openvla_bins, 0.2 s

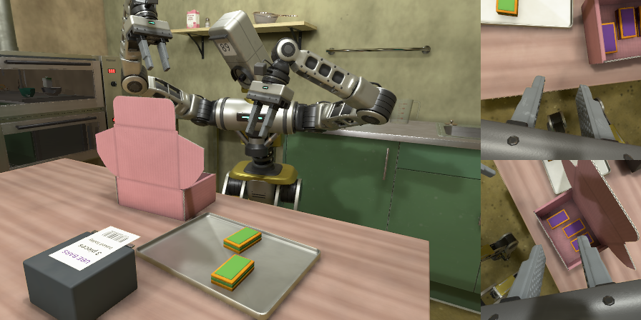R -215 -247 833, 28 95 -11, -71 13 -69, 38. L 42 -74 811, -34 94 4, -67 -27 69, 37. Base. Camera 1201, 1 -96 -27

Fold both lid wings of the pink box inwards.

128 128 128 128 128 128 88 128 128 128 128 128 128 86 128 128 114
